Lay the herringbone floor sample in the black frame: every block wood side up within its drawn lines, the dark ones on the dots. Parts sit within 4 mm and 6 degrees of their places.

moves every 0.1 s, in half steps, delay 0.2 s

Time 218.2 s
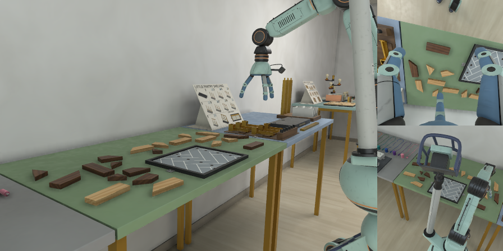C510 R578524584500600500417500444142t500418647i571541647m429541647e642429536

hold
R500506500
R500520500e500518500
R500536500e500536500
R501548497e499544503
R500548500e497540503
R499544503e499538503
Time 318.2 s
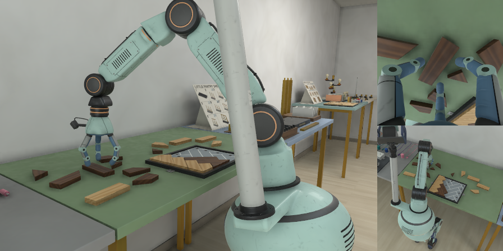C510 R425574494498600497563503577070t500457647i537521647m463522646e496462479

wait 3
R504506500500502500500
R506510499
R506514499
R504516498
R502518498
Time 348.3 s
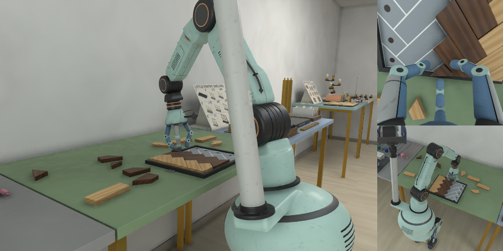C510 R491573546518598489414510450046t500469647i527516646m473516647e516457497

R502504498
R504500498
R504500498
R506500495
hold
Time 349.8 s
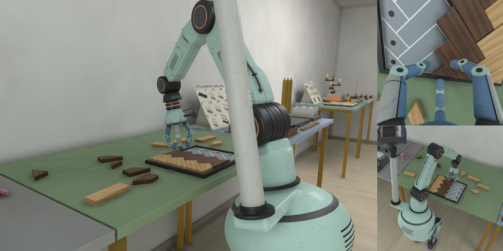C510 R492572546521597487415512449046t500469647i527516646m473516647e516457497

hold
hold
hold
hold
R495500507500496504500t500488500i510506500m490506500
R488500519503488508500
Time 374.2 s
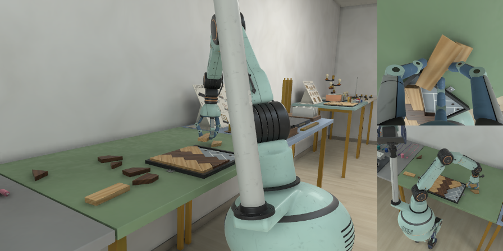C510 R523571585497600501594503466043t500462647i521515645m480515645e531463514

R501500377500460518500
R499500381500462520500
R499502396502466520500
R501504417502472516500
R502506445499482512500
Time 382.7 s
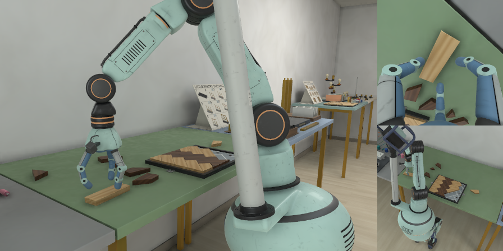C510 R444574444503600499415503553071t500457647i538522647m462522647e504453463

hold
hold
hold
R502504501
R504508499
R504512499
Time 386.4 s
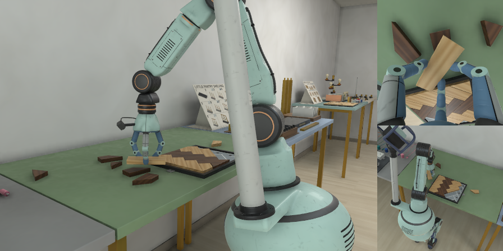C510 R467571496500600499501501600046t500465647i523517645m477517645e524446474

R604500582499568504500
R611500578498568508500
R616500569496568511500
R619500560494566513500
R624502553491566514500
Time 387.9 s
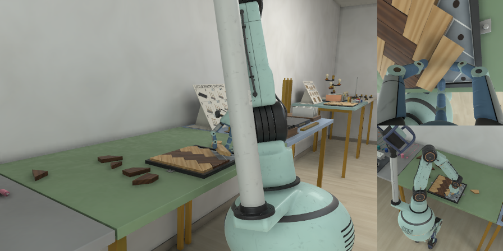C510 R534572535473596496595528513046t500465647i523517645m477517645e537446483

R501502498
R501504496499500502500
R499508496
R499510497
R500512500
R500512500
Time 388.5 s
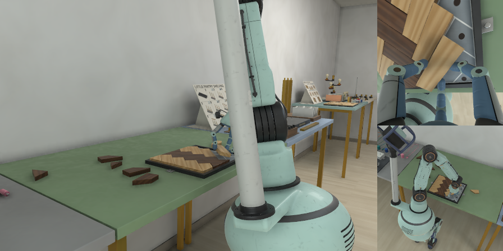C510 R534573534472596496595528514046t500465647i523517645m477517645e537446484

R500512500
R500512500
R500510500
R501506498
R499502496
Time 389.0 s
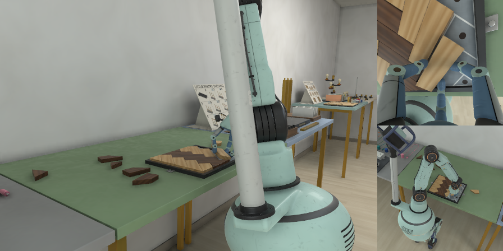C510 R534576534472596496595528514046t500465647i523517645m477517645e537447487

R499500496
R497500495
R498500493t500510497i496494498m504494498
Rt500507498i499496499m501496499
Rt500501499i506500501m494500501
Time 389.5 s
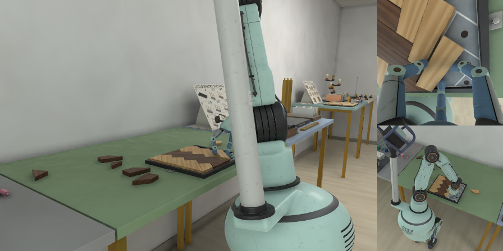C510 R534577533472596496595528514046t500465647i523517645m477517645e537447487

Rt500497500i510502502m490502502
Rt500497500i511502502m489502502
Rt500497500i510502501m491502501
Ri508502501m492502501
Rt500499500i506502500
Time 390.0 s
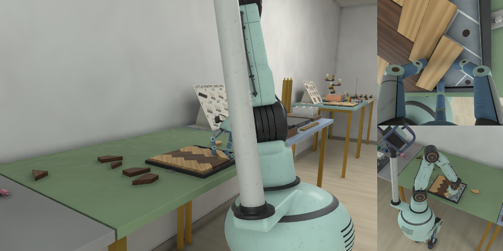C510 R534577532472596496595528514057t500462647i530518646m470518646e537447486

hold
R498498499t500501500i503502500m496502500
R498496499m497503500
R498498499i498500500m500501500
Ri497499500m503500500
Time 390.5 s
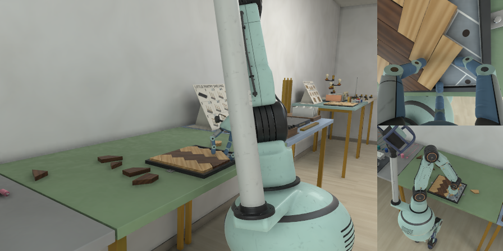C510 R534577532472596496595528514066t500460647i537520647m464519647e537447486

hold
Ri498499500m503499500
hold
Ri499500500
R500498500t500496500i502502500m497501500
R500490500
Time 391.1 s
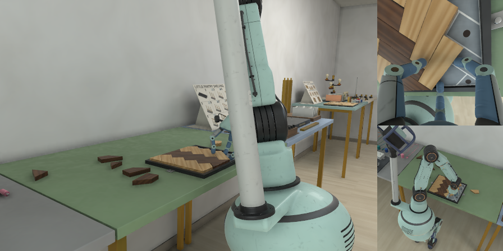C510 R533576532472596496595528514064t500461647i535519647m466520647e537446486

R502482501
R501474503501498498500m499501500
R499472508504490495500
R497482522508472490500
R496492539513452485500
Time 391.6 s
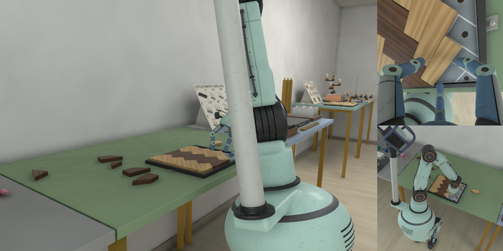C510 R534572533473596496595527515069t500457647i537521647m463521647e536446482

R496498558516430482500
R495500568517412480500
R495500574513404479500
R494500576511402480500
R494500576508402488500
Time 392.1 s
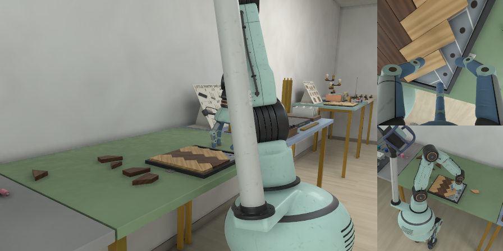C510 R533570545488599498577511563069t500457647i537521647m463521647e535447485

R496500577504400493500
R496500577503402497500
R496500577501402498500
R498500577501400498500
R499502575501400498500
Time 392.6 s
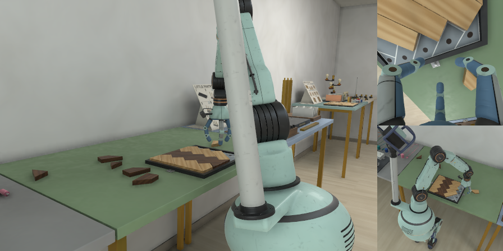C510 R532570568500600499485501599069t500457647i537521647m463521647e533453499

R497504575499400497500
R497504575499402497500
R497510566499414497500
R497516554499428497500
R497518535500454500500
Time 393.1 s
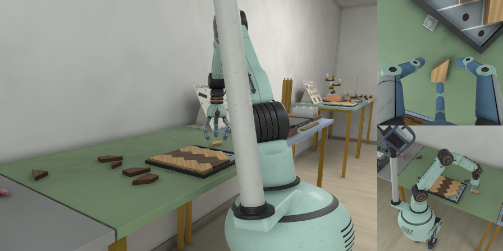C510 R532571586502600499417502555069t500457647i537521647m463521647e532462514

R499514516500476500500
R500506506502490501500
hold
hold
hold
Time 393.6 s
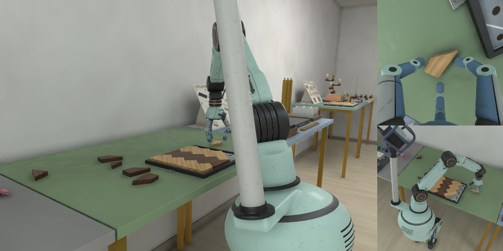C510 R531574595503600499402503519069t500457647i537521647m463521647e532468521

hold
R499504497
R497510497499500497500
R497514497
R497516497
R498516499
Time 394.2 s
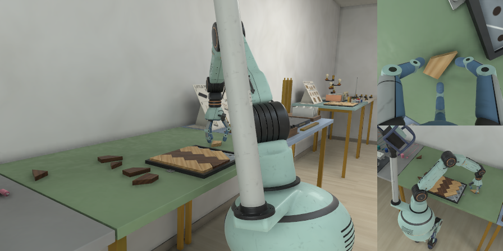C510 R531576594504600499402504519069t500457647i537521647m463521647e532468521

R498514499t500501500i499499500m501499500
R500510500t500504499i495497499m506497499
Rt500505500i496498500m504498500
R500502500t500505500i496498500m504498500
Rt500504500i496498500m504498500
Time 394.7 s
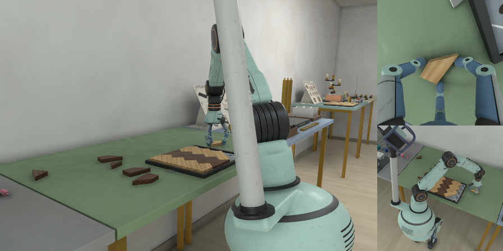C510 R531579594504600499402504519067t500458646i536520646m464521647e531469522

Rt500504500i496498500m504497500
Rt500499500i496498500m504497500
Rt500499500i501500500m504497500
Rt500503499i498498499m503498499
Rt500508498i493495498m505496498
R500498500t500512498i489493497m508494497
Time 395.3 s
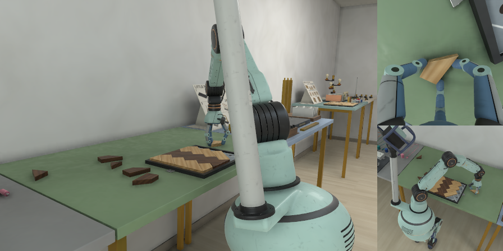C510 R531579594504600499402504519055t500461646i530518646m471517647e531469522

R500490500t500510498i491494497
R501478498t500510498i492494497m509494497
R500468494i495493498m506494498
R502464482499498502500
R508472456499492502500i497493499m503493499
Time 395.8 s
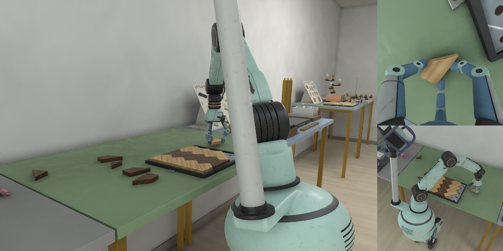C510 R531576594504600499402504519046t500464646i523517645m477517645e532468521

R513482427501488503500
R516490400501486504500
R517496383498482506500
R519500376498480508500i498493498m502493498
R519500376499482510500
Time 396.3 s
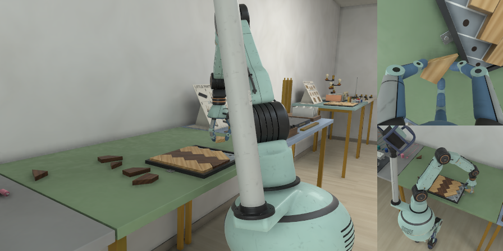C510 R533571575501600500400501509046t500464646i523516645m477516646e533458508

R519498378499482508500
R518498380498482508500
R515500396498484508500i499492498m501492498
R514502412498486506500
R510502442497492503500
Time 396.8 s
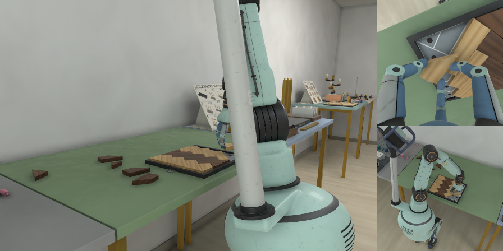C510 R538571542493600500401493492046t500463647i523516645m477516645e535447485

R505502472497496501500
R501502492
Ri500493499m500493499
R500500500
hold
hold
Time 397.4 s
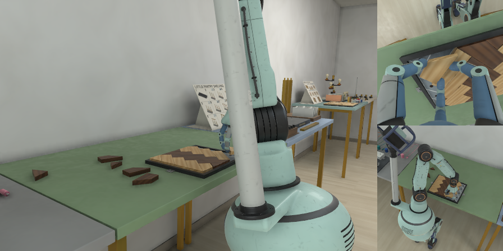C510 R540571531490600498401490486046t500463647i523515645m477515645e535444476

R500502500
R500504500500498500500
R498508499
R499510497
R501510498
R500510500
